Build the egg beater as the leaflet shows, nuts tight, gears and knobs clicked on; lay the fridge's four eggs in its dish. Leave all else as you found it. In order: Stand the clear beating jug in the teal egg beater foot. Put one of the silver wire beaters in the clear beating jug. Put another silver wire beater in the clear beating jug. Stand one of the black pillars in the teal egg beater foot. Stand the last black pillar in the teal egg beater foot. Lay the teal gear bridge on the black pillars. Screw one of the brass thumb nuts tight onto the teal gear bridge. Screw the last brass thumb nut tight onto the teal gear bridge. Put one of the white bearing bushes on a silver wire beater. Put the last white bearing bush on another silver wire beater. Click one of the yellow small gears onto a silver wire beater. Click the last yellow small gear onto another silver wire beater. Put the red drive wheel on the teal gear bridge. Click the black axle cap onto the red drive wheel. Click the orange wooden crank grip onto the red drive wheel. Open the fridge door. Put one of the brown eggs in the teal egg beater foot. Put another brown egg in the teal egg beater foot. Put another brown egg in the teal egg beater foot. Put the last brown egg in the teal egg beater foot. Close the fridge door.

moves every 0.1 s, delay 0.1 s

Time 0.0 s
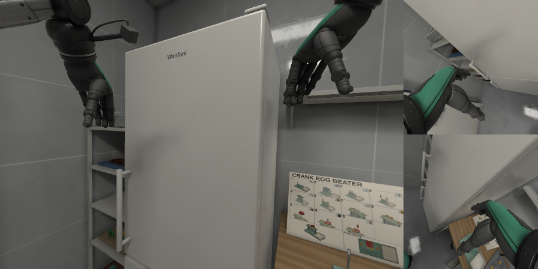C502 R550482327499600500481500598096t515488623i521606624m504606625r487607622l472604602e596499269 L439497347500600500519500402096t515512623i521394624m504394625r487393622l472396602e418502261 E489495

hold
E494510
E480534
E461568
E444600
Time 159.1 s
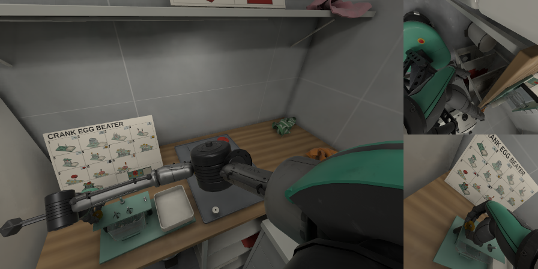C536 R414628318500600499464500593019t510529624i525560625m506567626r491540561l480539555e508569317 L415666254554481582494402482096t515512623i521394624m504394625r487393622l472396602e445602168 E466536

R503500501500508500500t507519494i498492497m499487495r500500498
R503499501500501499500t503507499i500497499m500496499r500500501l501500500
R503499501500498499500t500499500i501500500m500501500l500500501
R502499501500494500500t500499500i500501500m500502500l500500501
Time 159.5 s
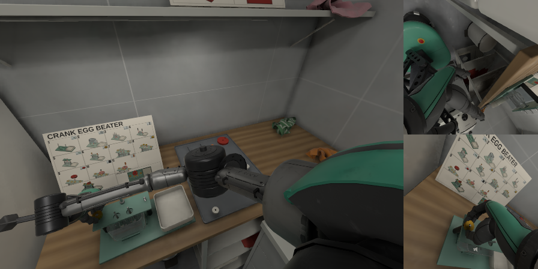C536 R414628318500600500475500597020t510529624i526561625m506567626r491540560l479539554e504570313 L415666254554481582494402482096t515512623i521394624m504394625r487393622l472396602e445602168 E466536

R502498501500490500500t500498500i499501500m500503500
Rt500498500i499501500m500503500
Rt501495500i499506500m500505500r500500501l501500501
R500499500500499500500t503495500i499508499m500502500r500500502l500500502
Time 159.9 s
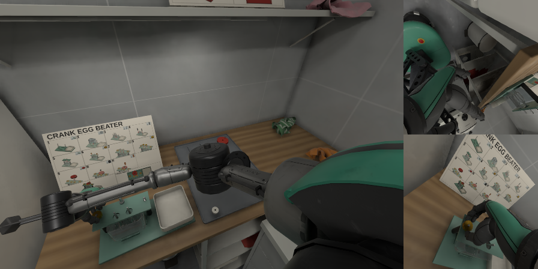C536 R414628318500600500466500594027t510526624i526565626m506571626r491540561l479539555e506569315 L414666254554481582494402482096t515512623i521394624m504394625r487393622l472396602e444602168 E466536

Rt504497500i498508499r500501503
Ri499503500m500499500r499500503l500500502
R500500500l500500502
Rr500500502
Rl500500502
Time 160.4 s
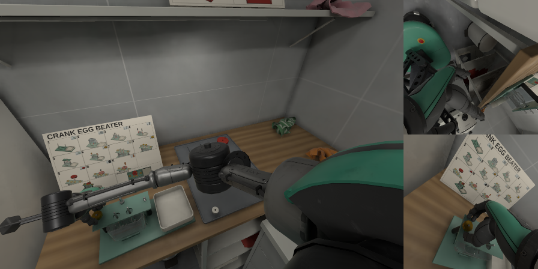C536 R414627318500600500466500594035t514522624i524572625m506572625r490540564l479539557e506569315 L414666254554481582494402482096t515512623i521394624m504394625r487393622l472396602e444602168 E466536

R500498499t501500501r500500501
R500488499e499492504
R501475500t501497500i500503500m500503500
R506467503500503500500
R514467505499506500500i500502500
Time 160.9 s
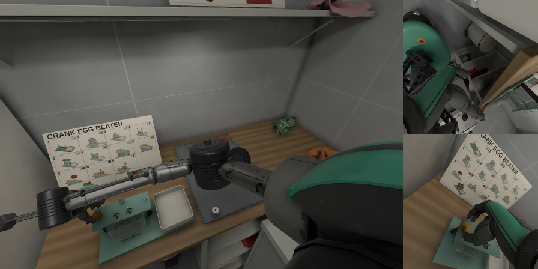C536 R415623318500600501466499594036t515521625i524572625m506572626r490540566l479539560e506566317 L414666254554481582494402482096t515512623i521394624m504394625r487393622l472396602e444602168 E466536

R530482509500507500500
R545499514500507500500e535502518
R553509516500507499500e543504518
R554511516499508499500e545504515
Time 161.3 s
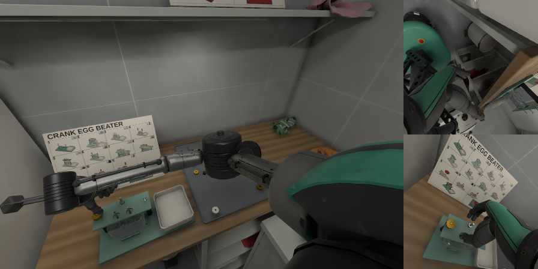C536 R426615321499600500474499597040t515519624i524574625m506575626r490540566l479539560e515565323 L415666254554481582494402482096t515512623i521394624m504394625r487393622l472396602e445602168 E466536

R553512516500508499500e546505512
R553511516500508499500e547504509
R553511515500507499500e547501507
R553510515500507500500e548498504
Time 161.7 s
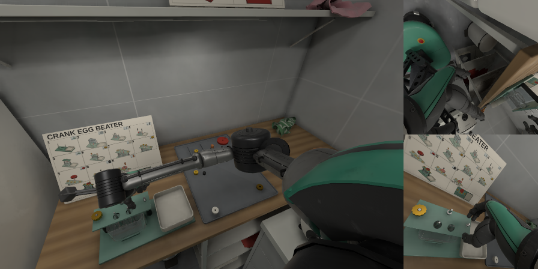C536 R448619328500600500485500599040t515519624i524574625m506575626r490540566l479539560e534567328 L414666254554481582494402482096t515512623i521394624m504394625r487393622l472396602e444602168 E466536

R553511516500508500500e548497501
R552510516500508500500e547494499
R552510516499508499500
R552510516499507499500
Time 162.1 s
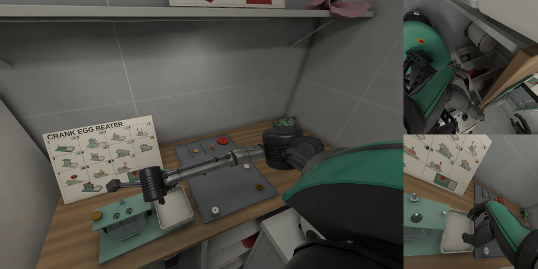C536 R470624335499600501496499600040t515519624i524574625m506575626r490540566l479539560e554565329 L414666254554481582494402482096t515512623i521394624m504394625r487393622l472396602e444602168 E466536

R552510516500507499500
R553510515500508500500
R553509516500508500500
R552509516500507499500e538480486
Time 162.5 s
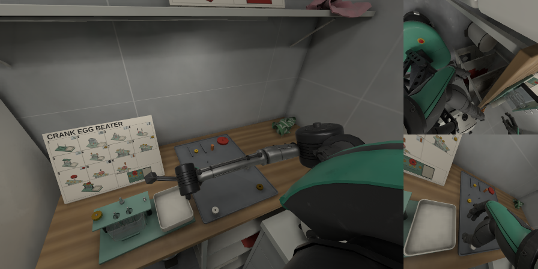C536 R491628342499600500507500600040t515519624i524574625m506575626r490540566l479539560e574561325 L414666254554481582494402482096t515512623i521394624m504394625r487393622l472396602e444602168 E466536

R552510516500507499500
R552510516500508500500
R553511515500508500500
R552509515500508500500
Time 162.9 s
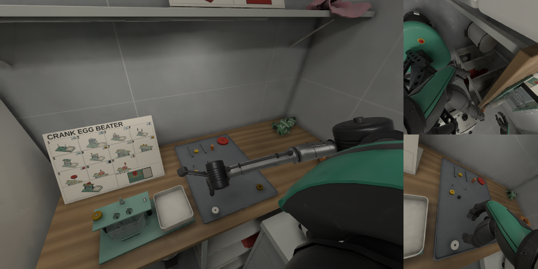C536 R513632348500600500517500598040t515519624i524574625m506575626r490540566l479539560e589553318 L414666254554481582494402482096t515512623i521394624m504394625r487393622l472396602e444602168 E466536

R552509516500507499500
R553510516500507499500
R552510515500508500500
R552510515500508500500
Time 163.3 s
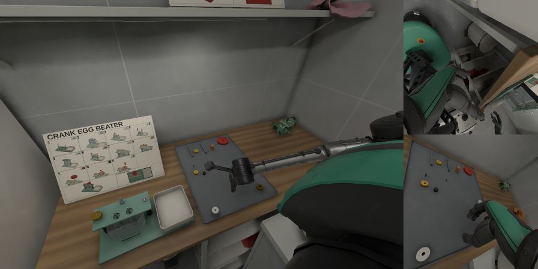C536 R535637355500600500528500596040t515519624i524574625m506575626r490540566l479539560e599545311 L414666254554481582494402482096t515512623i521394624m504394625r487393622l472396602e444602168 E466536

R551509515500507500500
R548508515501507500500
R541507512501506500500
R531506509500504500500
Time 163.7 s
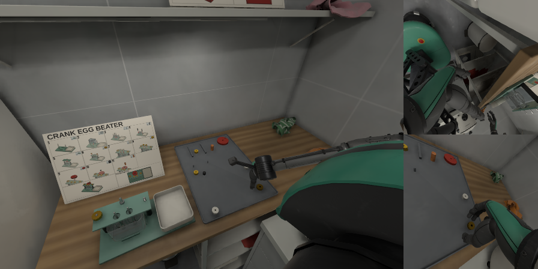C536 R554640361500600500537500593040t515519624i524574625m506575626r490540566l479539560e604538305 L414666254554481582494402482096t515512623i521394624m504394625r487393622l472396602e444602168 E466536

R518503505
R506501502500501499500
hold
hold
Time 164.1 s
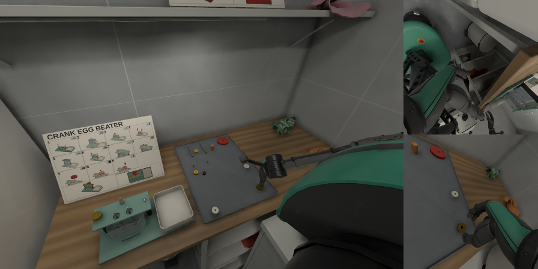C536 R565642364499600500542500591040t515519624i524574625m506575626r490540566l479539560e605536303 L414666254554481582494402482096t515512623i521394624m504394625r487393622l472396602e444602168 E466536

hold
hold
R500510501
R500520502
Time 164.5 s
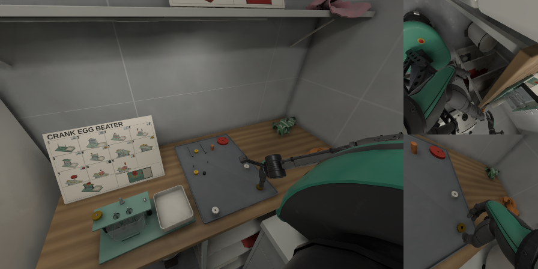C536 R565643364500600500542500591040t515519624i524574625m506575626r490540566l479539560e605537304 L414666254554481582494402482096t515512623i521394624m504394625r487393622l472396602e444602168 E466536

R500526501
R500524501t500503500i500498500m500497500
R500516500t500505500i500495500m500495500
R500507500m500495500
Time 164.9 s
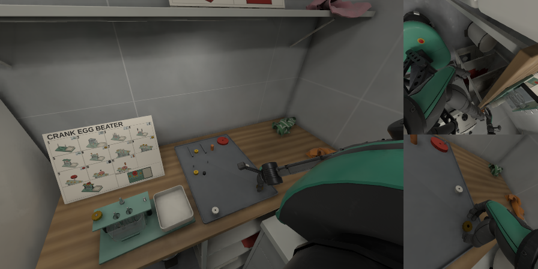C536 R565653365500600500542500591038t515520624i524573625m506573626r490540566l479539560e603542307 L414666254554481582494402482096t515512623i521394624m504394625r487393622l472396602e444602168 E466536

Rt500504500i500495500m500494500
R500501500t500503500i500495500m500494500
R500501500t500503500m500494500
R500502500t500503500i500495500m500494499
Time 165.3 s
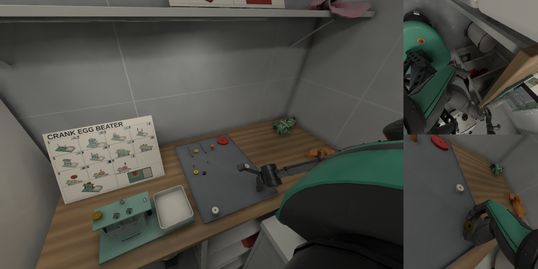C536 R565654365500600500542500591026t515525624i524567625m506566626r490540566l479539560e602543308 L414666254554481582494402482096t515512623i521394624m504394625r487393622l472396602e444602168 E466536

Rt500499500i500495500m500500499
Ri500495500
Ri500495500m500501500
Rt500505500i499499500m500498500
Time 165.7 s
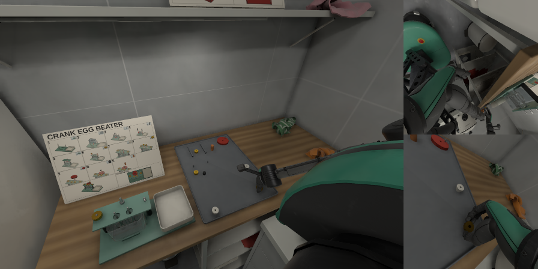C536 R565654365500600500542500591025t515524624i524561626m506565625r490540566l479539560e602544308 L414666254554481582494402482096t515512623i521394624m504394625r487393622l472396602e444602168 E466536

R499498500t501512498i499497499m500495499r500500498l500500498
R496489499r500500497l501500497
R489480498500498500500t501511497i499495498r500500497
R473479494500495500500t501512497i499494498m499494498r500500497l501501497
